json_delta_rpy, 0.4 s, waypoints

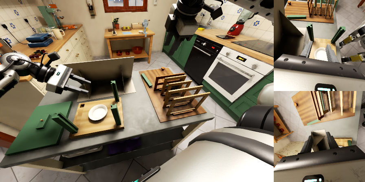R 407 -332 363, 36 -11 -93, -89 27 -38, 46. L 490 35 220, -19 -75 -64, -93 34 -12, 46. Base. Head -26 45. Camera 113 -36 506, 63 -31 -71, -44 -90 0

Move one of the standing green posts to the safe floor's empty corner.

{"right": {"position": {"x": 0.0, "y": -0.1, "z": 0.4}}, "left": {"position": {"x": 21.3, "y": -101.1, "z": 3.0}, "rotation": {"roll": 27.3, "pitch": -3.3, "yaw": 5.3}}}
